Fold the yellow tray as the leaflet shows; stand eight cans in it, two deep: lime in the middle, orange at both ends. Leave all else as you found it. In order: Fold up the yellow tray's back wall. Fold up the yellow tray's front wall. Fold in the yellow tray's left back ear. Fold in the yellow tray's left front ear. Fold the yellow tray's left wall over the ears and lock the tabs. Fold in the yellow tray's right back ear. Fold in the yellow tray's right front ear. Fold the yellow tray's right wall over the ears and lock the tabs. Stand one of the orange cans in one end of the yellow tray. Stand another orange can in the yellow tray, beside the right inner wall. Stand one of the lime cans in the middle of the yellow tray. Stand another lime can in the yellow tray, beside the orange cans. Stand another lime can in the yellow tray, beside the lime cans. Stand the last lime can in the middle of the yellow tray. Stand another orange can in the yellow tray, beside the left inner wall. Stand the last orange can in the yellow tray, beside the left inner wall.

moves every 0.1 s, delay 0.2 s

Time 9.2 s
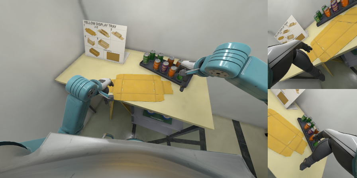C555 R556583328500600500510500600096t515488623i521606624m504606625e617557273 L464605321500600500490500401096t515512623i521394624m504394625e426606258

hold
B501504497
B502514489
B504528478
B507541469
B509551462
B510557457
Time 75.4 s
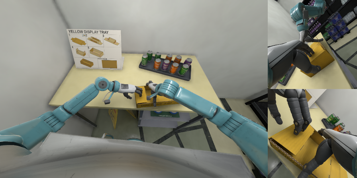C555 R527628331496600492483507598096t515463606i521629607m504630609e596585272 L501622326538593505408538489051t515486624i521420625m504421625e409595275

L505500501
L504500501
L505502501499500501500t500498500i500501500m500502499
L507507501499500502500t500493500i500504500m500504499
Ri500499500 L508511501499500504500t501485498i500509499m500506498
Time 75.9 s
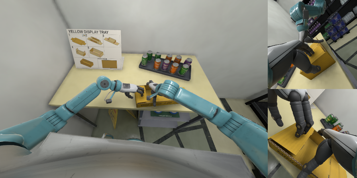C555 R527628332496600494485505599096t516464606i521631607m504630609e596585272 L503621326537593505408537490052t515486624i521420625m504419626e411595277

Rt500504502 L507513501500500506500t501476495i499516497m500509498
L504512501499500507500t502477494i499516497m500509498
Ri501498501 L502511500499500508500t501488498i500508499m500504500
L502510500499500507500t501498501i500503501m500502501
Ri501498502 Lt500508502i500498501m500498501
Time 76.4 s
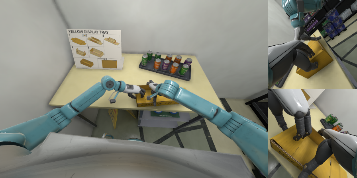C555 R528628332496600494485505599096t514464606i521631606m504630609e596585272 L506626327529596503405529489025t515469621i521431624m504429623e415595279

Lt500508502i500496501m500498501
Lt500507501
Rt502503503
L500502501500500501500t500500501m500499500
L504505503499501505500t500501501i500501501m500501501
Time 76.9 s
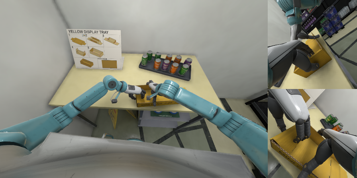C555 R527628332496600494485505599096t515464606i522631606m504630609e596585272 L506628327524597503404524489035t515477624i521427625m504427625e417595280

Ri500497502 L507508504499502510500t500498500i500499500m500499500
Rt500503502 L505508504499501512500t500496499i500502500m500501500
L502507502499500512500t500491498i500504499
Ri499497502 L500505501499500509500m500502500
L500504500499500506500t500491498i500504499
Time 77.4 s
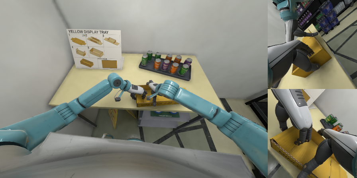C555 R527628332496600495485505599096t516464606i522630607m504630609e596585272 L507631328511599501401511490037t516478624i521427625m504426625e421594285

L499504500499500505500t500491498i500504499m500502499
Rt500503502 L499503500500500504500t500491498i500505499m500503499
L499503500500500503500t500491499i500505500
L499502500t500491499i500506500
Ri500497503 L499501500t501491498i500506499m500502500
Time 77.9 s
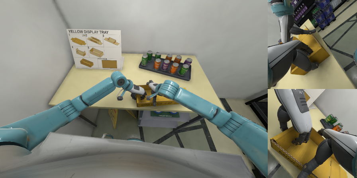C555 R527628332496600495485505599096t516464606i521630607m504630609e596585272 L506632328500600500400500490027t515472623i521431624m504429624e424592288

L498501500t501489497i500507498m500504500
L498500500500501497500t501489497i500508498m500504500
Rt500503502 L498499500500500495500t501488497i499509498m500504499
Ri501497502 L497498500501500491500t501488497i499510498m500504499
L497496499501500488500t501487496i499511497m500505498
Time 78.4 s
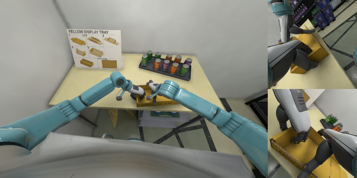C555 R527628332496600495485504599096t515464606i521630607m504630609e596585272 L505632328502600500400502491021t516468623i521433625m504432624e423592287

L498495500501500485500t501486496i500513497m500506499
L498495500502500483500t501484495i500513496
Ri500498501 L498495500502500483500t502482494i500513496m500505499
L498495500501500484500t502479493i499513496m500506498
Rt500503502 L499496501501500490500t502478493
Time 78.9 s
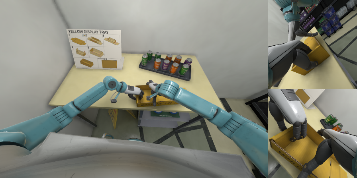C555 R527628332496600495485504599096t515463606i522629608m504630609e596585271 L505631327526597502404526491018t515468623i521436625m504435624e416595281

Lt502477492i499514496m500506498
Lt503476491i500515495m500507498
Lt503474490i500516494m501508497
Lt503473489i500516494
Lt503476491i499513495m500506498
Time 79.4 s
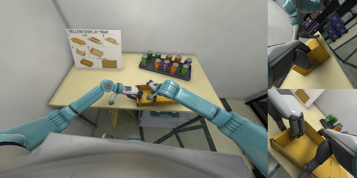C555 R527627332496600495485504599096t515463606i521629607m504630609e596585272 L505630327537593504407537491015t515467624i521438625m504437624e414596277

Rt501502502 L504498500499501505500t501491497i500504499m500501500
Ri501498501 L508499500498501513500t500502500i500497501m499497501
L509500501499501517500t500503500i500496501m500496501
L507502500499500516500t500503500i500495501m500495501
Rt503502502i501499502 L503505500499500515500m500498500
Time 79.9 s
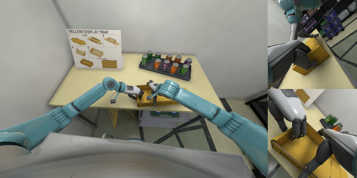C555 R528628332496600495485505599096t514464606i521629607m504630609e596585271 L506630327526597502404526492014t515469624i521441624m504439623e416595280

L502507500498500515500i500498501m500499501
L501506500499500512500t500495500i500501500m500499501
L499504501499500508500t501490498i500505499m500501500
Rt503502501i500498501 L497503500500500503500t502480494i500512496m500505498
L497501500500500498500t503472490i499518494m500508497
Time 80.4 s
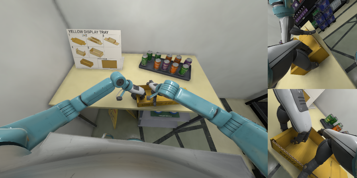C555 R528628332496600495485505599096t515464606i521630607m504630609e596585272 L506632327502600500400502492021t515471624i521436625m504435625e423592288

L497499500501500492500t503472489i499519493m500508497
L496497500501500488500i499517493m501507498
L496495499501500485500t503477490i500515493m501505498
L496494499501500483500i499516493m500506498
L497494500501500482500t503477490m500507498
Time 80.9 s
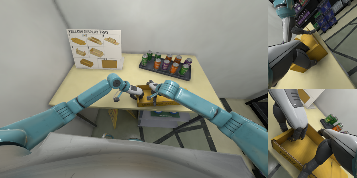C555 R528628332496600495484505599096t515463605i521630607m504630609e596585272 L505632327512599501401512492004t515461622i521443624m504441623e419593285

L497495500502500483500i499517493
L499495501501500488500
hold
R500505500t501503503 L501497500
hold
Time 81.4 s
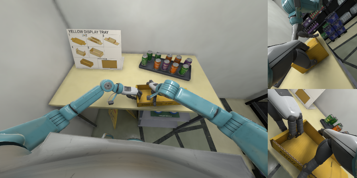C555 R528627332496600495484505599096t516463605i521630607m504630609e596585272 L504631327537593503407537492004t515461623i523442625m504441624e414596277

Li497517492m500508496
L501497500500501502500t503481492i497513494m500507496
Rt500503502 L502498500500501508500t502484494i498511495m500506496
R500504500i500497502 L503500500499501513500t502487495i499510496m500505497
R500503500 L503501500499501516500t502488496i499511496
L502502500499501517500t502489496i499510496m500504498
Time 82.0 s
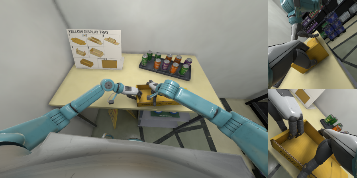C555 R528627332496600494484505599096t516463606i521630607m504630609e596585272 L504631327532595503406532493005t515461623i521442624m504441624e414595279

L502504500498501518500i499509496
L502506500498500516500t502488496i500510496m500504498
R500501500 L501507500499500510500i500509497
R500498500i499499501
R500491500t500502501 L499502500
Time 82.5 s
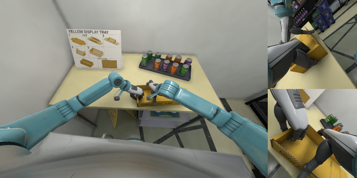C555 R527628332496600495485505599096t516464606i521629608m504630609e596585272 L504633327503600500400503493005t515463623i521443624m504442623e421591288

R501481500 L497500501500502500500i499508497
R503469500t499499499i500501499 L492500503500506500500t502488497
R511466500501499500500t499502503i500496504m500495504 L487500505500510500500
R525473500501496499500t499508507i501491508m500489508 L484501508500514500500
R538484500502494499500t500510509i501488510m500488510e535479487 L482501509500515500500
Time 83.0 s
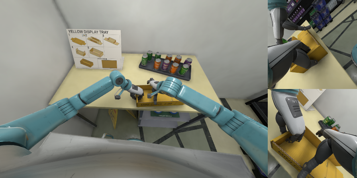C555 R528620332496600495485504599096t516466607i521628608m504630609e597583273 L503632328500600500400500497005t516463623i521443624m504443623e421590289

R545491500502493499500t500510507i500486509m500488509 L482501509500516500500
R547494499502492499500t500507505i500486509m500488508 L483501508500515500500
R547496499502492498500t500505503i500491506m500488507 L485501507500513500500
R542497499501494498500t500504502i500494503m500494503 L491501505500508500500t501493497i500505498m500502499
R532498500501496499500t500504502i500496502m500495502 L501500501500501500500t500499500i500501500m500501500
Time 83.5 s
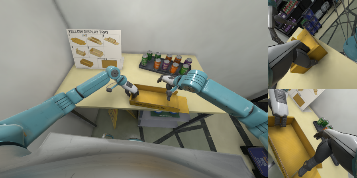C555 R547611331498600498474501597096t515477617i521613620m504615621e613573266 L494632332500600500403500524005t516462624i521443624m504443623e419586294

R521499500501497500500t500507504m500498501 L506499499500496500500t500501500i500499500m500499500
R510500500t501500500m500499500 L502497499t500501500i500498500m500498500
R503500500t500504501i500495502m500497501 L497496501t500501500i500498500m500497500
Rt500502501i500499500m500500501 L496497501t500502500i500497500m500497500
Rt500505502i500499500m500499500 Lt500509500i500493501m500493501
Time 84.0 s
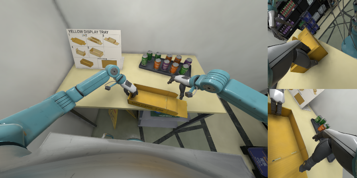C555 R562610331499600500467499594096t515484621i521606624m504607625e622566257 L493632333500600500404500527008t515464624i521441625m504441623e419585295

Rt500499500i500503499m500501500 Li500493500
Rt500502501 Li500495500
Ri500501500 Li500498500m500498501
hold
hold
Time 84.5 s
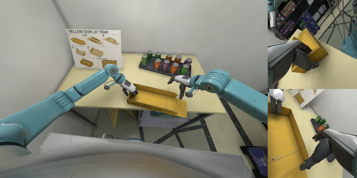C555 R562610331499600500467500594096t515486622i521606624m504606625e622566257 L492631333500600500404500527024t515473624i521434625m504434624e419585294

R500500499
L499500501
hold
hold
hold
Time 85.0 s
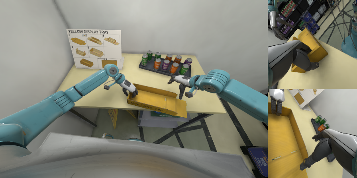C555 R562610331499600500467500595096t515488623i521606624m504606625e622566257 L492631333500600500404500527026t515473624i521433625m504433625e419585294

R504500501500496500500 L501491502t500503500i500497500m501497500
R508501501500491500500 L503481504
R512502501500488500500 L504470506
R513503501500486500500 L506465507m500499500
R513502502500486500500 L513470504
R514502502500486500500 L519482499
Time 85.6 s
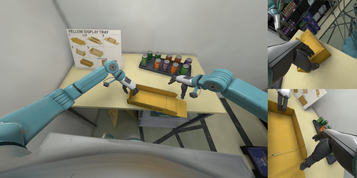C555 R565611331500600500457500590096t515488623i521606624m504606625e624563255 L493624335500600500404500527031t515476624i521431625m504430625e419582297

R514503502500486500500 L517497497
R514503502500486500500 L509507497
R513502502500485500500 L503513499
R513502501500485500500 L500515500
R514503501500486499500 L500515500
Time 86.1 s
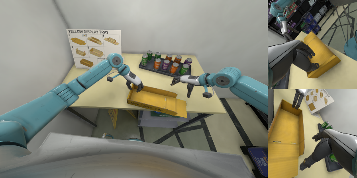C555 R572612332499600500436500577096t515488623i521606624m504606625e626560254 L500617335500600500404500527031t515476624i521430625m504430625e424580300

R514503502500486500500 L499518499
R514503504500485500500 L498519499t499501501
R513503504500485500500 L498516500
R513503503500486500500 L499505499
R513503503500486500500 L501495498t498506501i500496500m500496500
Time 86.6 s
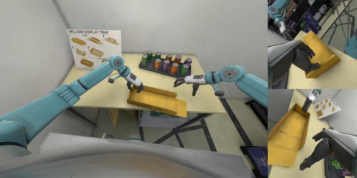C555 R579613333499600500418499557096t515488623i521606624m504606625e626559256 L500619336500600501404499527031t516476623i521430625m504430625e425581301

R512502503500488499500 L510492496t498513501i500490500m500490500
R509501501500491499500 L521492493t499515500i500487500m500487500
R505500500500495500500 L532500489500500498500t500510500
R503500500500498500500 L536508489t501504500
L527519491t501500500
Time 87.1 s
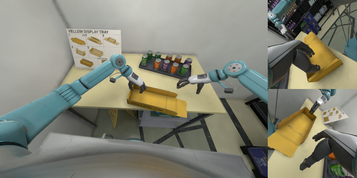C555 R585614334500600500407500537096t515488623i521606624m504606625e624560259 L504617334500600500404500527050t514486625i521422625m504422625e427580301

L514528495500500499500
L505532498
R499501500 L502530500
L500524500500500500500
L500517499
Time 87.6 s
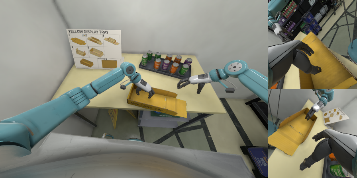C555 R586614334500600500407500535096t515488623i521606624m504606625e624560259 L516627330501600500404502527058t515490625i521417625m504416625e436584299

L500513500
L500511500
L498512500
hold
L497511500t499497500
